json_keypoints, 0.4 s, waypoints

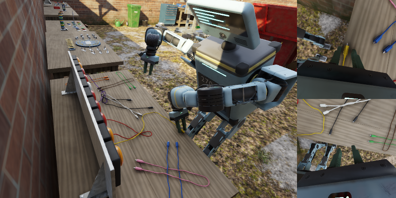R 379 -324 226, 8 2 -100, 41 -91 2, 32. L 326 54 16, -4 56 -83, 100 8 0, 32. Base. Camera 877 520 686, -44 -70 -57, -88 47 9
{"right": {"points": [370.2, -325.6, 345.7, 368.7, -300.1, 225.6, 390.2, -347.2, 226.5]}, "left": {"points": [330.8, -13.1, 115.1, 351.5, 55.7, 15.5, 299.9, 51.8, 15.5]}, "base": [0.0, 0.0, 0.000]}

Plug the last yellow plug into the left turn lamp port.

{"right": {"points": [369.5, -326.0, 345.6, 369.3, -300.0, 225.6, 390.4, -347.3, 226.5]}, "left": {"points": [331.2, -12.5, 112.4, 335.7, 54.6, 12.6, 315.8, 53.1, 12.7]}, "base": [-0.3, -0.2, 0.000]}
